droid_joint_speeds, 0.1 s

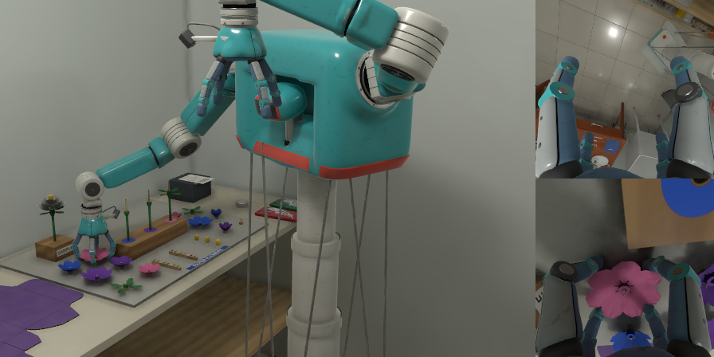R joints 16 36 -11 55 40 -71 -72, 398 -514 826, 0 -1 -100, 44 90 -1, 66, tips 0 -42 124, 37 0 123, 0 37 123, -37 0 123. L joints 89 72 -55 99 -71 111 -38, 424 313 1393, 0 0 -100, 0 -100 0, 126, tips 0 73 123, 73 0 123, 0 -73 123, -73 0 123. Torso joints 672. Base. Camera 1009 1225 1590, -55 -78 -29, -82 57 0

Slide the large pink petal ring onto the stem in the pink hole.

[-0.11, 0.13, 0.05, 0.45, 0.04, -0.29, 0.16, 0.56, 0.000, 0.000, 0.000, -0.010, 0.000, 0.001, 0.000, 0.000, 0.000, 0.000, 0.000, 0.000, 0.00, 0.00, 0.00, 0.00, 0.00, 0.00, 0.00, 0.00, 0.000, 0.000, 0.000, 0.000, 0.000, 0.000, 0.000, 0.000, 0.000, 0.000, 0.000, 0.000, 0.000, 0.000, 0.000, 0.00]
